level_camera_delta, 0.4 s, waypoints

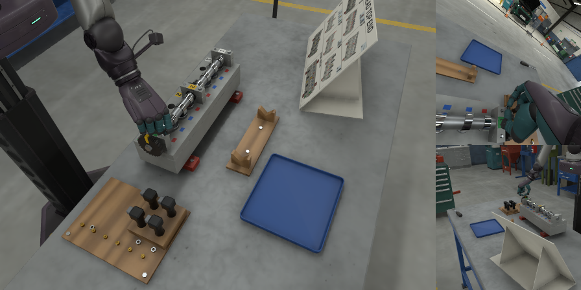R -164 542 508, 0 100 0, 65 0 -76, 0, tips 18 36 106, 19 56 107, 7 44 65, -10 42 57, -22 41 53. Base. Camera 1568, -4 76 65, 100 5 0

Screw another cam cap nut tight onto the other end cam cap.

R501509501500500500501t500503499i500497499m500499501r500500500l501499501 B500500500
